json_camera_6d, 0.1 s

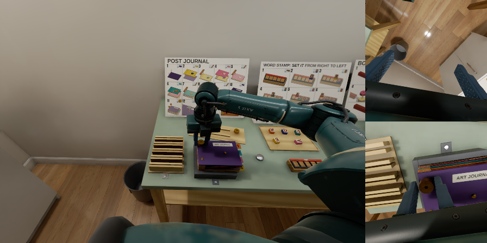R 70 77 586, 0 74 68, 100 -4 4, 30. L -414 51 132, 0 74 67, -93 25 -28, 110. Base. Head -22 42. Camera 541, 0 -74 -67
{"right": {"position": [0.070, 0.077, 0.586], "rotation": [-0.056, -0.676, 0.735, 0.998, -0.039, 0.040], "gripper": 0.030}, "left": {"position": [-0.414, 0.051, 0.132], "rotation": [0.374, 0.620, -0.689, -0.927, 0.250, -0.278], "gripper": 0.110}, "base": [0.000, 0.000, 0.000], "head": [-0.383, 0.732]}

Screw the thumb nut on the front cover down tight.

{"right": {"position": [0.070, 0.078, 0.586], "rotation": [-0.532, -0.572, 0.624, 0.846, -0.360, 0.392], "gripper": 0.030}, "left": {"position": [-0.414, 0.051, 0.132], "rotation": [0.374, 0.620, -0.689, -0.927, 0.250, -0.278], "gripper": 0.110}, "base": [0.000, 0.000, 0.000], "head": [-0.383, 0.732]}
